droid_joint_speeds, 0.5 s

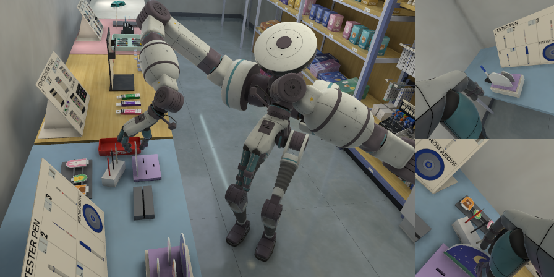R joints 5 133 29 124 79 -83 100, 649 -374 122, -15 -21 -97, 72 -69 4, 28, tips 21 34 153, 29 82 154, 5 82 154. L joints 138 45 -70 112 74 -98 62, 724 134 290, 0 0 -100, -100 0 0, 119, tips 22 14 152, 30 -130 154, 6 -130 154. Torso joints 278. Base. Camera 1471 360 887, -75 -38 -55, -50 86 8

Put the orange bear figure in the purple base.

[0.11, 0.00, 0.03, -0.04, 0.10, -0.05, -0.11, 0.76, 0.000, 0.000, 0.000, 0.000, 0.000, 0.000, 0.000, 0.000, 0.000, 0.00, 0.00, 0.00, 0.00, 0.00, 0.00, 0.00, 0.00, 0.000, 0.000, 0.000, 0.000, 0.000, 0.000, 0.000, 0.000, 0.000, 0.000, 0.000, 0.000, 0.000]
